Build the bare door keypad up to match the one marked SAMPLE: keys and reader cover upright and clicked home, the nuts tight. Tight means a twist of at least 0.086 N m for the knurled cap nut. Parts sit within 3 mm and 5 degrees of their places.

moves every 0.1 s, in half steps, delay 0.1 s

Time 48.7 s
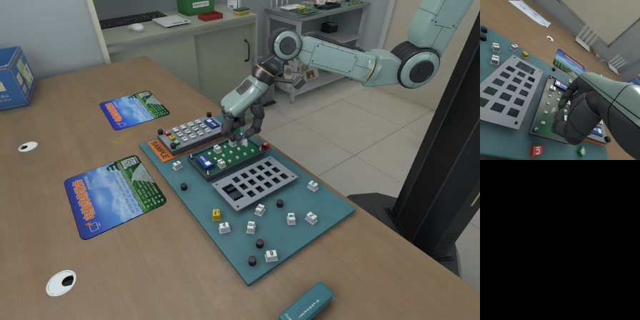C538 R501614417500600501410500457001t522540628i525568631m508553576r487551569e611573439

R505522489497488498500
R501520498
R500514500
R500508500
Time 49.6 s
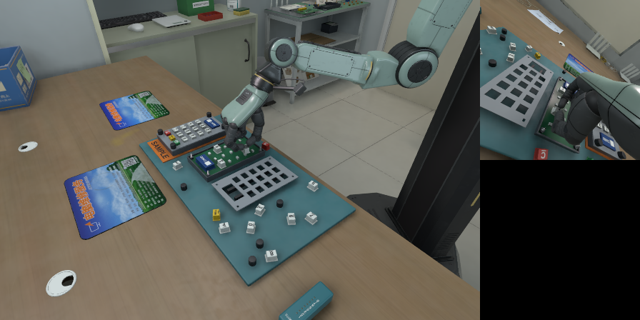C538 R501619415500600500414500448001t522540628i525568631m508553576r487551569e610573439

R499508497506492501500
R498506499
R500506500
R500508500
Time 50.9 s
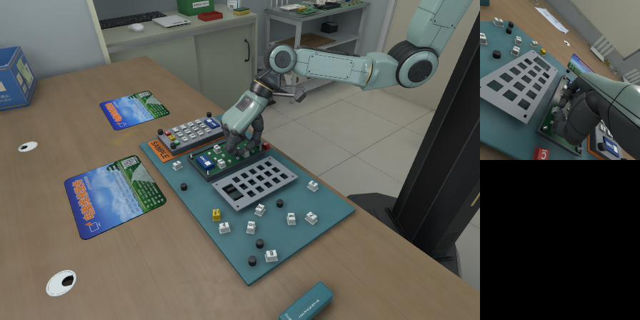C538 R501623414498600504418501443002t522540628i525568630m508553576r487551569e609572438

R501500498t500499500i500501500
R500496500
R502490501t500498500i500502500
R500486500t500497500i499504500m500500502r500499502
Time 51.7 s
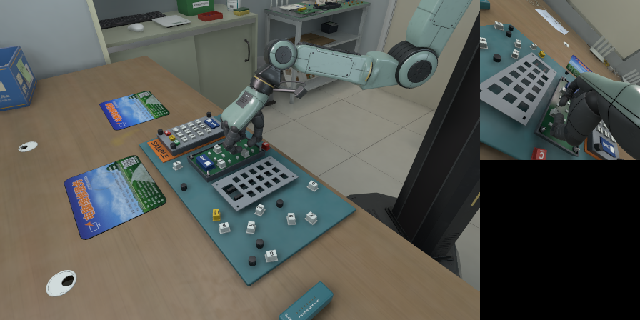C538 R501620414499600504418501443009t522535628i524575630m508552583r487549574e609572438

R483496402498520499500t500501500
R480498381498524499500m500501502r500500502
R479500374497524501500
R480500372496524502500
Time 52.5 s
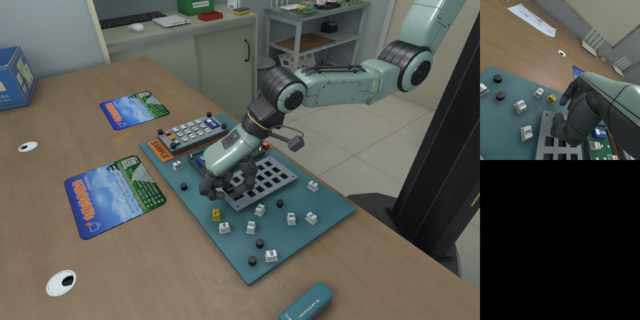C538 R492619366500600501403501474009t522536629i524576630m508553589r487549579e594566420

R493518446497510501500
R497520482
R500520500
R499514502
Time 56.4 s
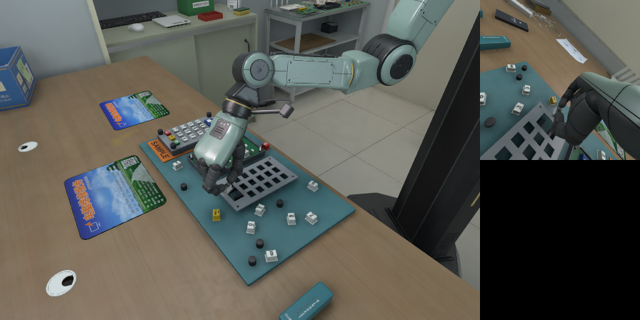C538 R490616373499600500441500420005t522538629i524571631m508553577r487551569e587564426

R499500558499438497500
R500500561501436498500
R500500564501434498500
R499498566501430498500
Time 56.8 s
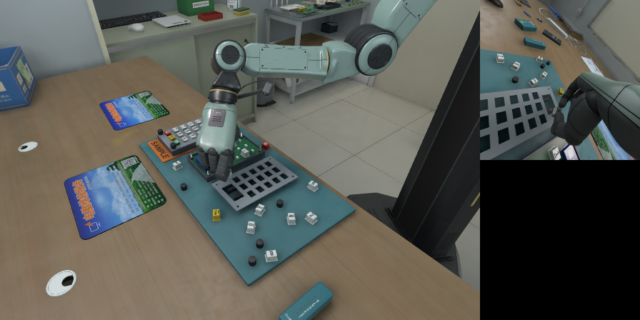C538 R490616386499600500483500401005t522538629i524571631m508553577r487551569e576559431

R498498567501428498500
R499502563502434497500
R501504555502444497500
R502508539503460499500
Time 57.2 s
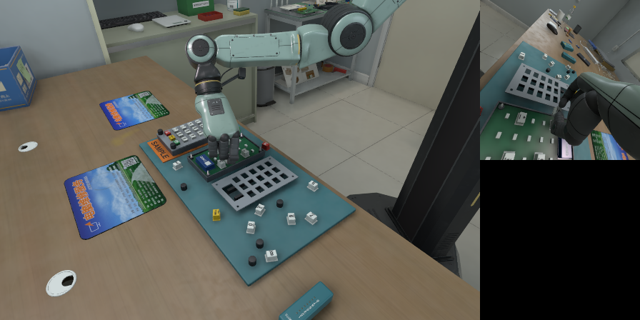C538 R490616400499600499535499406005t522538629i524571631m508553577r487551569e560548434

R500512519503480499500
R501512506
R500510500
R500508500
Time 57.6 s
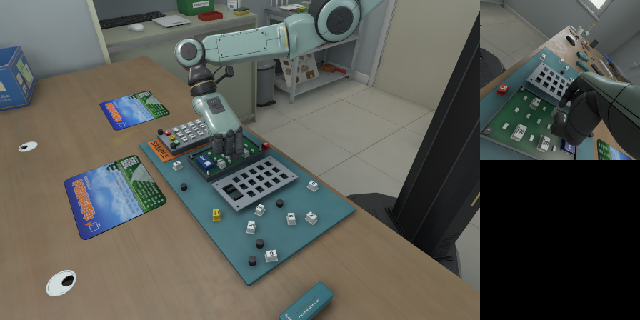C538 R491618406499600499552499415005t522538629i524571631m508553577r487551569e554541435

R500502500
hold
hold
hold
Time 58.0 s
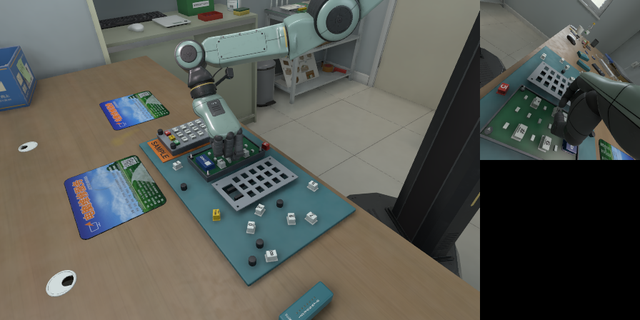C538 R491619406500600500552500415005t522538629i524571631m508553577r487551569e554541435

R499504497500500496500
R501508498501502491500
R501508498500502493500
R500506500
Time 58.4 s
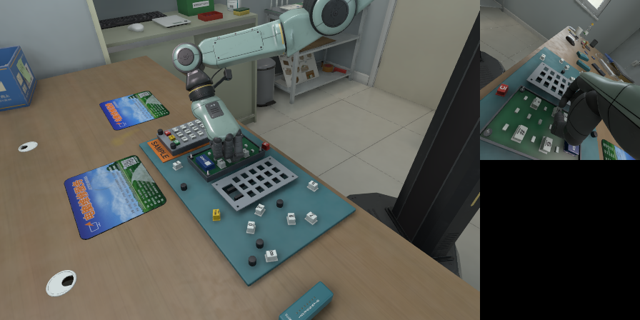C538 R491620405504600500551498414005t522538629i524571631m508553577r487551569e550537434

R500506500
R500506500
R500510500
R500512500
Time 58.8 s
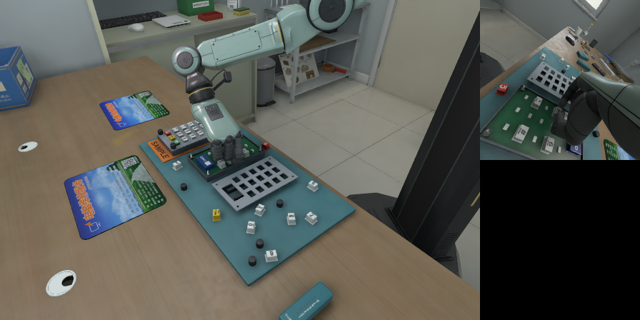C538 R491622405504600499551497414005t522538629i524571631m508553577r487551569e548535434

R500512500
R502516501
hold
R503512499e491486499
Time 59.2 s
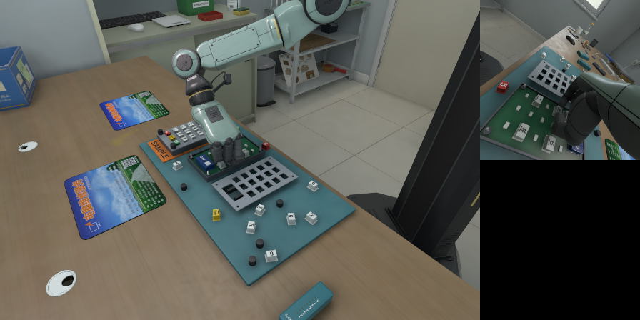C538 R491623405504600499551497414005t522538627i524572631m508553577r487551569e546532434

Re492488497
hold
R503510499t500503500
R503506499t500501500i500499499
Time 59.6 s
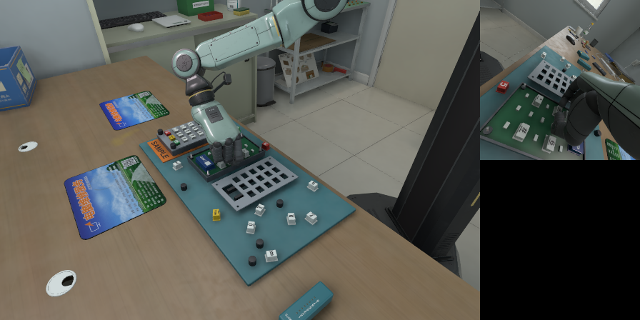C538 R491623405504600500551498414005t522538627i524572631m508553577r487551569e545530434

R503502499t500499500i500501500
R503500499
R503496499t500498500i500501500
R501490498i500502500
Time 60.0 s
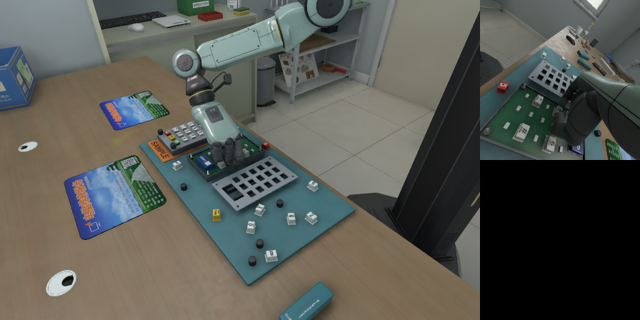C538 R491623405504600500551498414006t522538627i524572630m508553577r487551569e547533434

R500484500t500498500i499503500m500500502r500499502
R500486500t500499501i499504500m500499506r500498506
R504492498t500500501m500500507r500499507
R514494485500498500500i500501500m500500507r500499507
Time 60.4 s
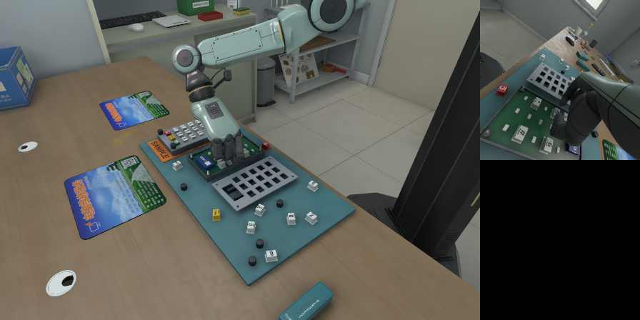C538 R491620405504600500551497414010t522536628i523576630m508553581r487549573e549536435

R527496472m500500506
R543500458500498500500r500499503
R553500448502496501500m499500503r500500502
R562500438501496503500
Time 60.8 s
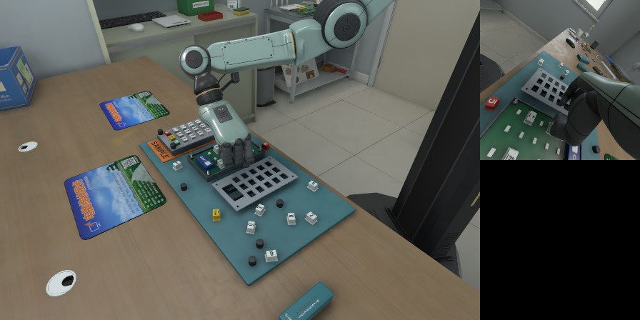C538 R498620398504600500553498415009t522536628i524577630m508552588r487548579e557544432

R573502428499496502500m500500501
R579502422
R581502419499496502500
R581502419499494502500
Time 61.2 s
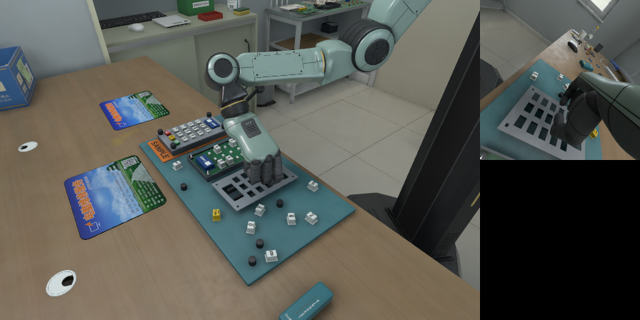C538 R514620381502600501555500416009t522536628i524577630m508552590r487549580e573556426

R581502419
R577504421497496501500
R574508426497496501500
R555512445
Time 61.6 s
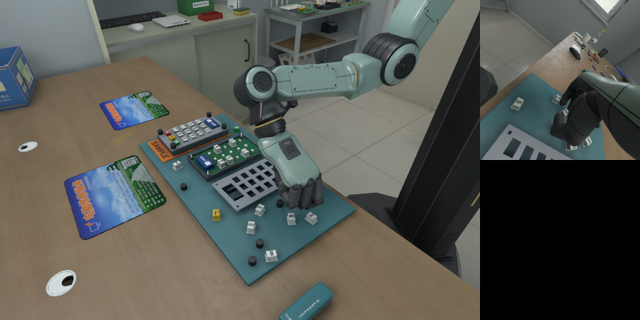C538 R531620363500600500558500418009t522536628i524577630m508552590r487549580e586563421

R531516470500498500500
R510516487
R502516497
R500514500
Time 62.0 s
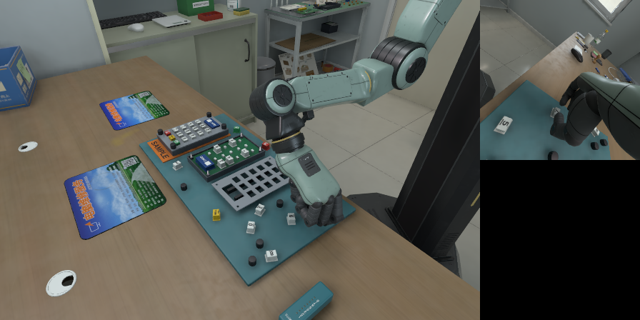C538 R537624357500600501559501419009t522536628i524577630m508552590r487549580e591564419

R500510500
hold
hold
Ri500499500
Rt500504500i500496500
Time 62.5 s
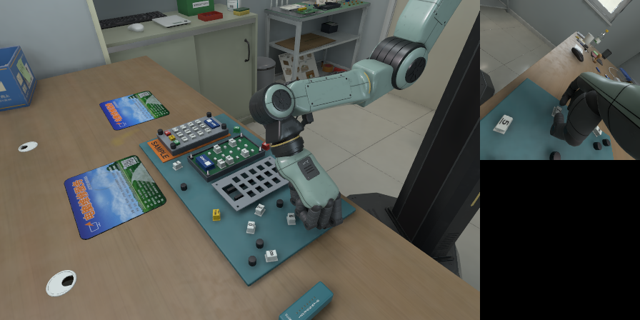C538 R537625357500600500559500419009t522536628i524577630m508552590r487549580e590564419

Ri500495500
Ri501495500
Rt500502501i501495500
Rt500498500i500499499
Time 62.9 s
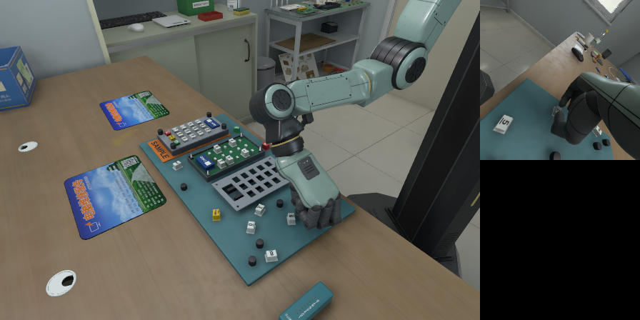C538 R537625357500600500559500419004t522539628i524572631m508552590r487549580e591564419

Rt500501499i500497498m500500497r500500498
Rt500502498m500499496r500500496
Rt501504498i501497499
R502492501t501505498i501496499m500500496r500500496
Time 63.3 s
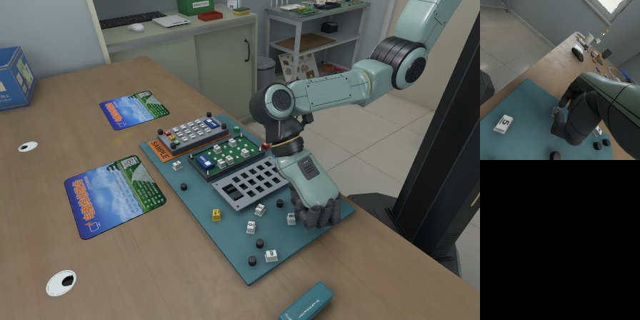C538 R537625357500600500559500419004t522538628i524571630m508552586r487549577e591564419

R502480501m500500496r500500497
R496472507m500500496r500500497
R487466513m500500496r500501497
R467474538498502499500
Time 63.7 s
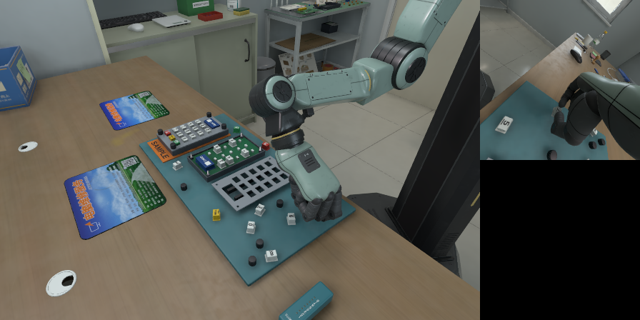C538 R537621358500600500559500419004t523539628i525571631m508552582r487549573e591564419

R442486570500504500500m500500497r500501497
R429496588501504498500m500501497r500501497
R422498595500504500500
R421500597500504500500
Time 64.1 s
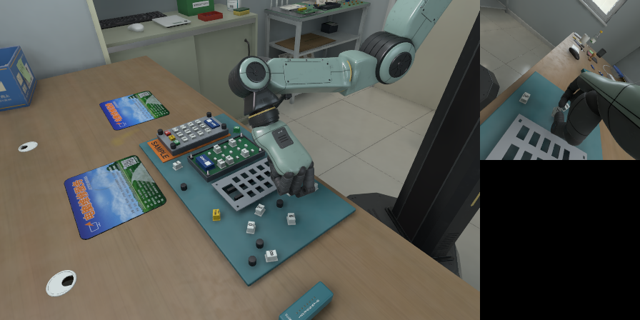C538 R524618374500600499557499418004t523539628i525571631m508553578r487550569e585563423

R422500595502504501500
R419500596502504501500
R421500597502504501500
R429500588502504501500
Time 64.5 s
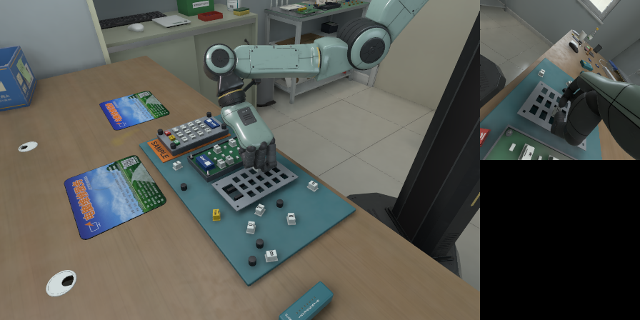C538 R507618396500600499554499416004t523539628i525571631m508553577r487550569e572556430

R440502573
R463502545502502501500
R484504518
hold
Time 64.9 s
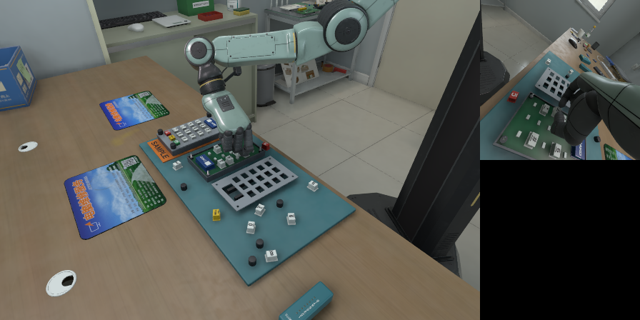C538 R496619409501600499552499415004t523539628i525571631m508553577r487550569e560547437

R498504499
R501502498502500501500
R500500500
R500500500
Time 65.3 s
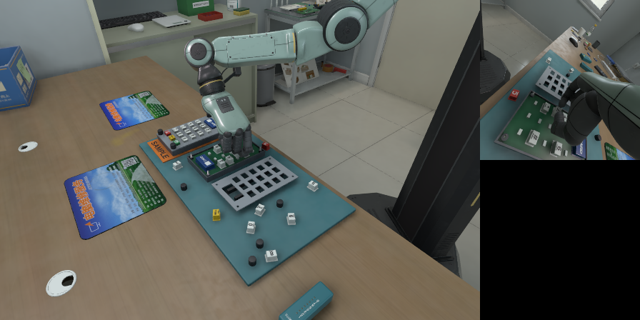C538 R496619409500600500552500415004t523539628i525571631m508553577r487550569e560547437

hold
hold
R501504498499502497500
R501506498496504495500
R500506500498504496500
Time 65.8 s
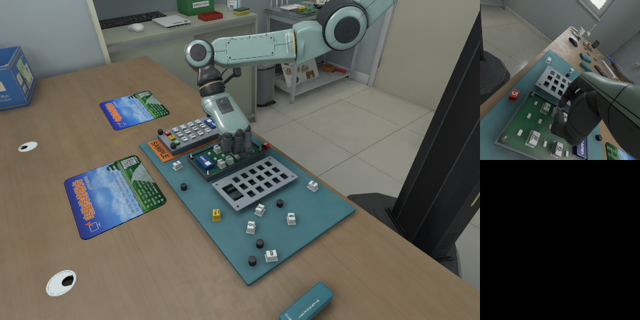C538 R496620409501600499551499414004t523539628i525571631m508553577r487550569e560547437

R500506500
R501508498
R501508498
R500510500
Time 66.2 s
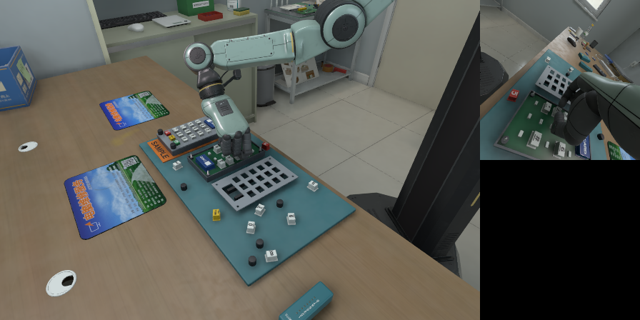C538 R496621409502600499550498414004t523539628i525571631m508553577r487550569e559546437

R500512500
R500512500
R500516500
hold
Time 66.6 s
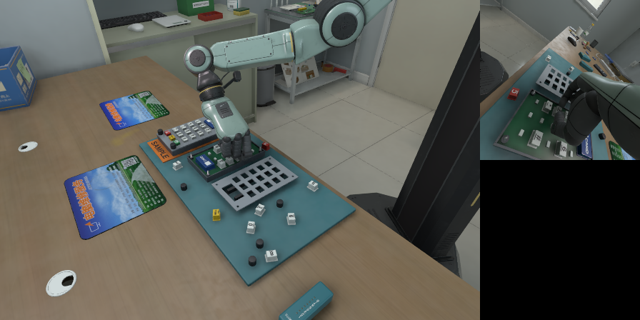C538 R496623409502600498550497414005t522538628i525571631m508553577r487550569e558545437

hold
R503508499t500503500i500496499m500501500r500501500
R503502499t500501500i500498500
R500500500t500499500i500501500m500499500r500499500
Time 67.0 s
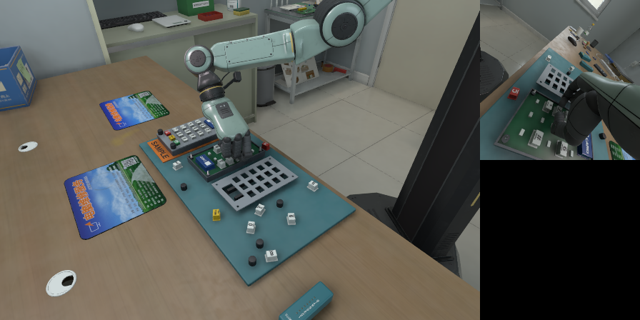C538 R496623409502600498550498414005t522538628i524571631m508554577r487551569e558545437

R500498500498500499500m500499500r500499500
R500490500t500499500i500502500
R500484500t500498500
R501486498i499504500m500500505r500499504
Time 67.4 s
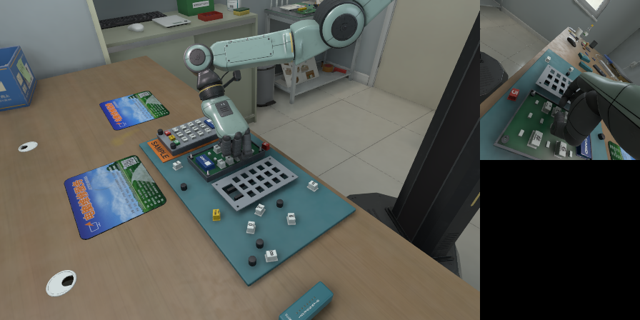C538 R496621409502600498550497414006t523537627i524573631m508553577r487550569e558545437

R503492495t500499501m500500507r500499506
R514496478500506500500m500500507r500499507
R526496458502514501500m500500507r500499506
R541498434502522501500m500500505r500499505
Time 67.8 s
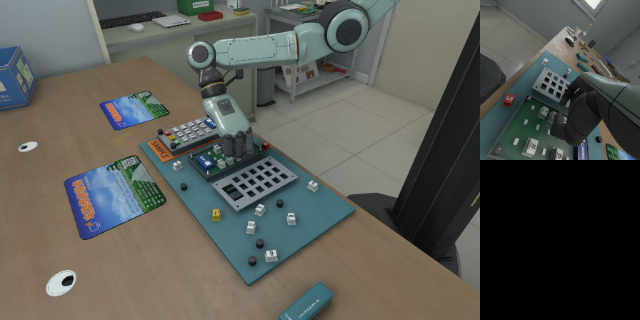C538 R498620406502600498547497412009t522536628i523576631m508553584r487549575e561548436

R551500414502528501500m500500504r500500503
R560502400502532501500
R565502392499534502500r500500501
R568502387499536502500
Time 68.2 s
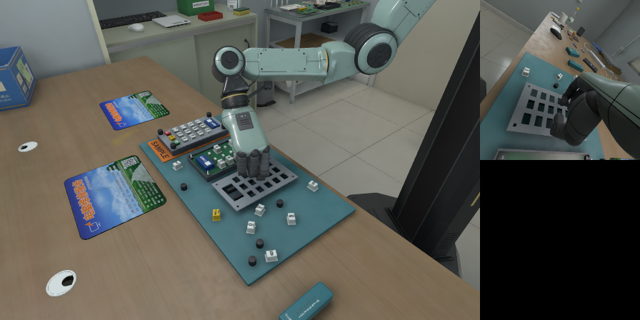C538 R509620386501600500527500404009t522536628i523577631m508552589r487548579e577560431

R568500387499536502500
R562504397499532502500
R551512414500528500500
R534518446500518500500
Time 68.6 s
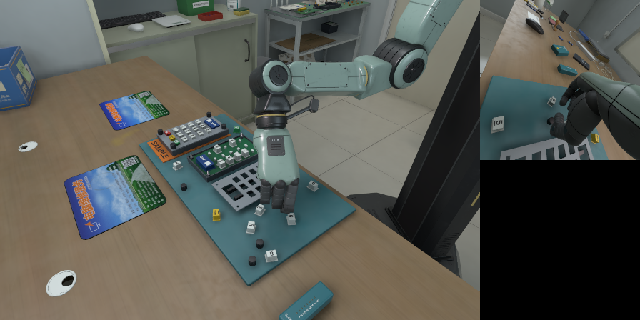C538 R523620362500600501501501400009t522536628i523577631m508552589r487548580e595567426

R514522478
R503522495497502501500
R498516499
R500510500
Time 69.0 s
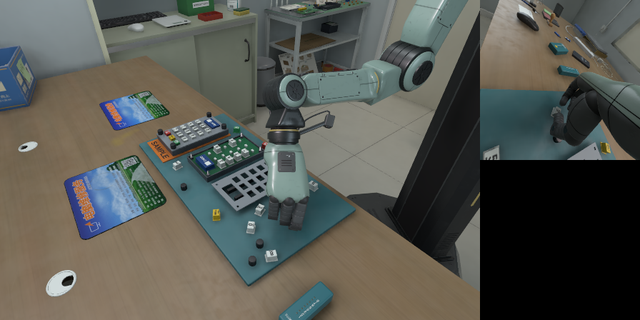C538 R526625357500600501495501400009t522536628i523577631m508552589r487548580e599568425

hold
hold
hold
Rt500502500i501497500
Rt500505500i501495500
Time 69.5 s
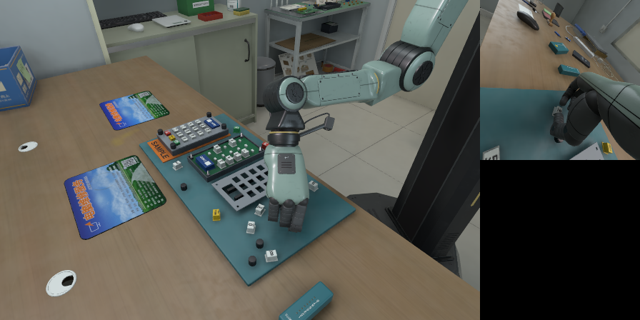C538 R526625357500600500496500400009t522536628i523577631m508552589r487548580e599569425

Rt500504500i501495500
Ri500495500
Rt500497500i500499499
Rt500500499i500497498m500500499r500500498
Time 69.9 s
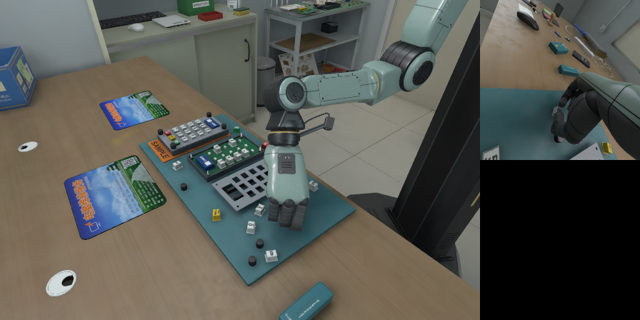C538 R526625357500600500496500400004t522539629i524572631m508552589r487548580e599569425

Rt500502498i500497498m500500496r500500496
Rt500504499i500496499
R500496500i501496499m500500496r500500496
R500484500m500500496r500500497
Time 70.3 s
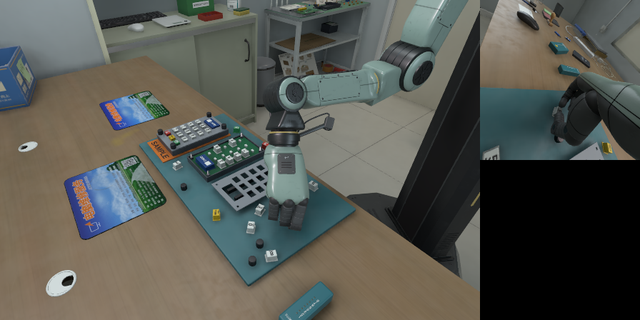C538 R526625357500600500496500400004t522538629i524571631m508552586r487548576e599569425

R498472503t501505498i501495498m500500496r500500497
R494464510500498500500m500500496r500501497
R482462529500492500500t500505498m500500496r500501497
R461472563500482500500
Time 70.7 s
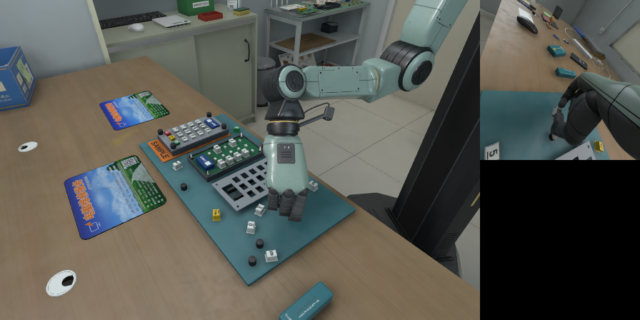C538 R525619359499600500497500400004t523538629i524571631m508553581r487549572e599568425

R443486592501476498500m500501497r500501497
R433494604501472498500
R430498609501470498500
R430500612501470498500r499501499
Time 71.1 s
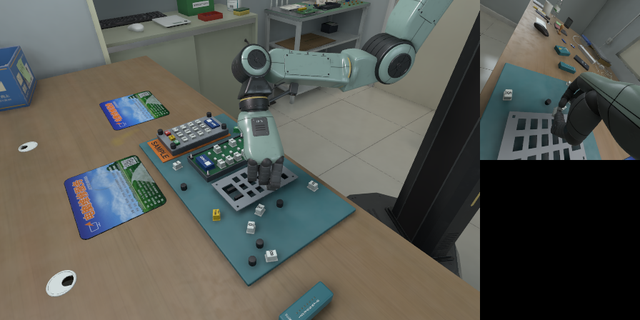C538 R512616379499600499516500401005t522538629i524571631m508554577r487550569e588565429

R432500609503472499500
R435500605503472499500
R438500600503474499500
R447500589502478501500
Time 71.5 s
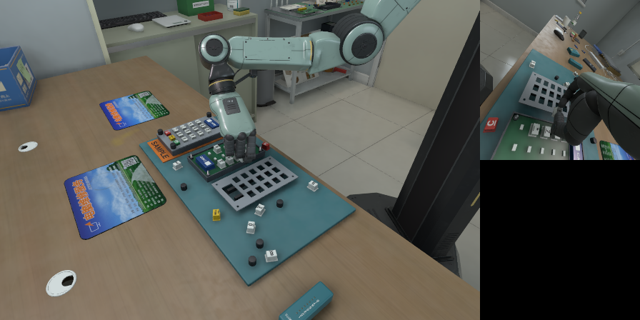C538 R498616403500600499537499407005t522538629i524571631m508554577r486551568e570555435

R455498576502480501500
R462502561503482499500
R468504548502486501500
R480508532502492501500
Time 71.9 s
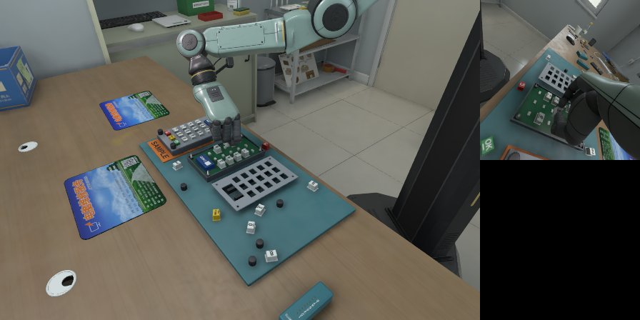C538 R489616419500600499550499413005t522538629i524571631m508554577r486551568e554541441

R490512515
R498512503
R500508500
R498506499
